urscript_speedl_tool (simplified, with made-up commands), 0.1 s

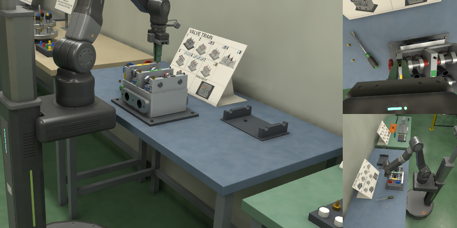R -34 507 1964, 0 100 0, 51 0 -86, 9. Base. Camera 695, 2 36 93, 100 -5 0

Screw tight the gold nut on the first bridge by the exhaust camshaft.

speedl(in_tool([0.000, 0.000, 0.000, -0.01, 0.00, 2.17]), a=5)
rq_move(240)
set_base([0.000, 0.000, 0.00])
